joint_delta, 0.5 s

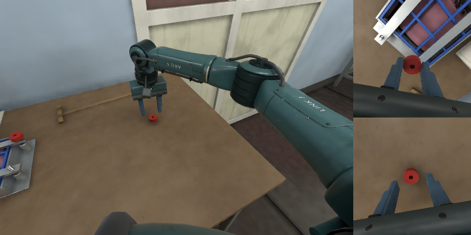R joints 83 11 -84 56 -98 90 -139, 586 -77 53, 0 0 -100, -5 100 0, 49. L joints 89 53 -79 78 -92 99 156, 530 355 138, 0 0 -100, 76 65 0, 31. Torso joints 263. Base. Head -17 43. Camera 109 -24 456, 70 -22 -68, -29 -96 0

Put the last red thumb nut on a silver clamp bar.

R494500499494497494529498 L500500500500500500500487 B500500500
